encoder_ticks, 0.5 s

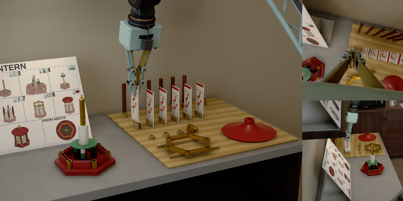R joints -11 39 81 -2 47 9, 960 174 165, 22 2 -98, 6 -100 0, 2. Torso joints 13. Camera -580 852 675, 86 -41 -31, -44 -90 0
1921,2493,2975,2024,2582,2150,2,13

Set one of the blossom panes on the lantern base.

1855,2411,3084,2071,2562,1947,0,13
